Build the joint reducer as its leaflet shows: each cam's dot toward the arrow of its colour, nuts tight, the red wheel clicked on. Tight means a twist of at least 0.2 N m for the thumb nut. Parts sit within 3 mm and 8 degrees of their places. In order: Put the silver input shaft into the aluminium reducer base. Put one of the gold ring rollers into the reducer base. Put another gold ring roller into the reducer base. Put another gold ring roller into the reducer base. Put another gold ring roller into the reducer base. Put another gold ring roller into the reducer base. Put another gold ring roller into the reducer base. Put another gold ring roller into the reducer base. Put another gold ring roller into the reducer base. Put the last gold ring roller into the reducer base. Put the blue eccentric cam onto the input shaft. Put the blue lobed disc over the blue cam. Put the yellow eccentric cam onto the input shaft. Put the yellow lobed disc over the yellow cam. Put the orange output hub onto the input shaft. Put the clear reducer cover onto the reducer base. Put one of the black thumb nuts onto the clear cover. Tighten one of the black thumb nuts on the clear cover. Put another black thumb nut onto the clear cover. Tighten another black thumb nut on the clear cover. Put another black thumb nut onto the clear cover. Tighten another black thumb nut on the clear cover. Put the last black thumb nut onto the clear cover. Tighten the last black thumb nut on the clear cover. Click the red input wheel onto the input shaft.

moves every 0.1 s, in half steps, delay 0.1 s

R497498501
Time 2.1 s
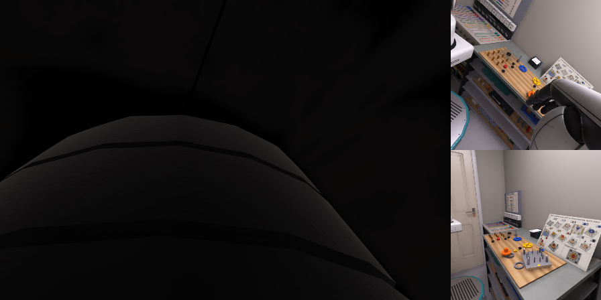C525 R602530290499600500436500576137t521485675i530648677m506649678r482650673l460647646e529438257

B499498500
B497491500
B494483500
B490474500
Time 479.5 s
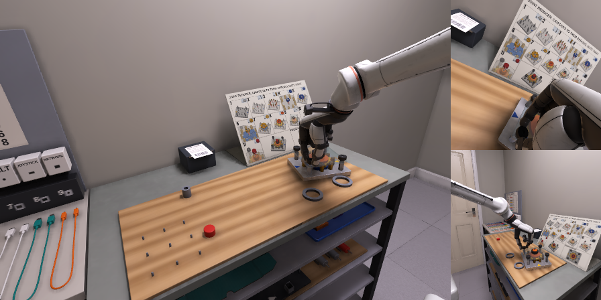C525 R561592421499600499481501598008t520546677i523587678m509563599r486558588l469557580e596496294

Rt503496499i498505500
Rt502496500i499505500
Rt495497500i504503500
Rt487501500i512499500
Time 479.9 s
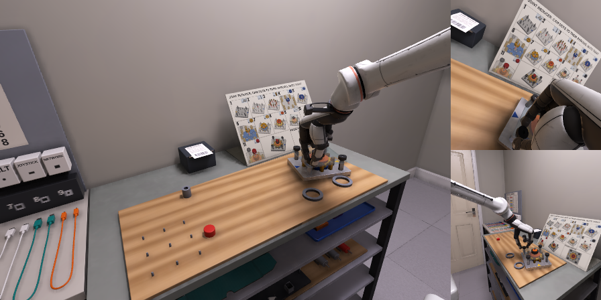C525 R560592421499600499481501598014t523542676i522591678m509563599r486558588l469557580e596496294

Rt481506500i516494500
Rt483509500i515492500
Rt492510500i507491500
Rt502510500i500491499
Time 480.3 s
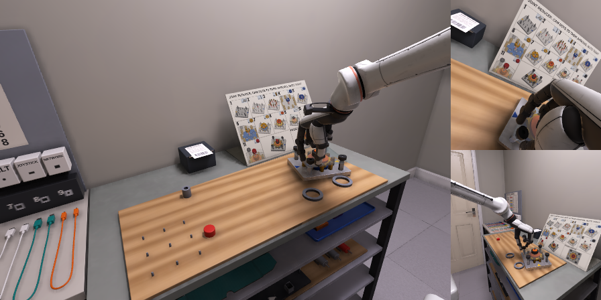C525 R560592421499600499481501598006t503548676i540586678m509563599r486558588l469557580e596496294

Rt508510499i495490498
Rt509506500i495493498
Ri496496498
Rt509504499i496497498
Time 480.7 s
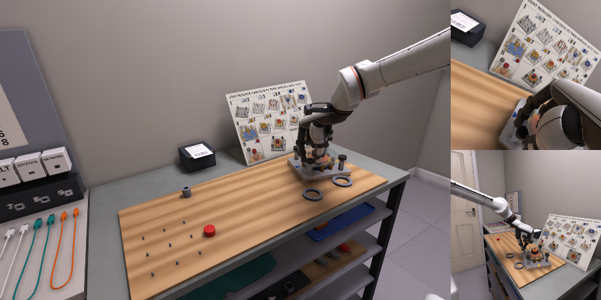C525 R561592421499600499481501598000t505553677i537580678m509563599r486558588l469557580e596496294

Rt510504499i495497498
Rt511504498i493497498
Rt512504498i492497498
Rt513506498i492496498
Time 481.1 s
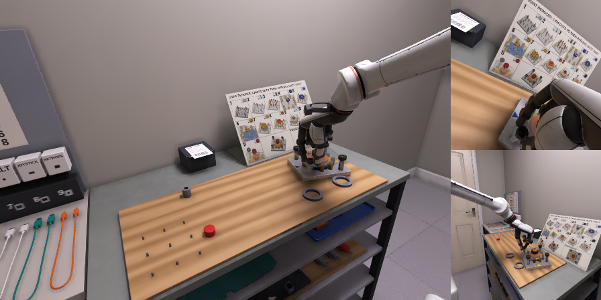C525 R561592421499600499481501598004t510549677i532584678m509563599r486558588l469557580e596496294

Rt512507498i493494498
Rt511508498
Rt507500499i497501500
Rt504498499i498503500
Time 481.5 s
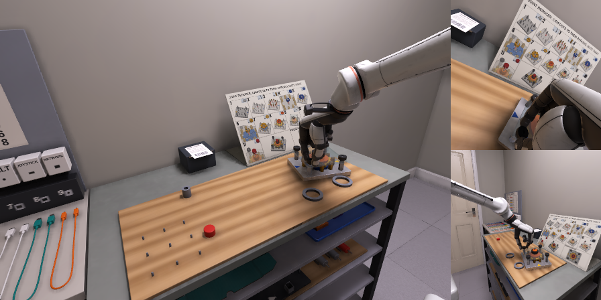C525 R561592421499600499481500598009t520545677i523587678m509563599r486558588l469557580e596496294

Rt503496499i499505499
Rt498497500i502504500
Rt490499500i509502500
Rt483504500i515496500
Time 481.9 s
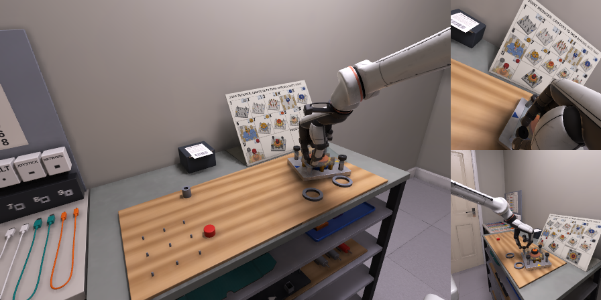C525 R560592421499600499481501598015t522542676i523592678m509563599r486558588l469557580e596496294

Rt481509500i516492500
Rt488510500i510491500
Rt498510500i502491499
Rt506510499i496490498
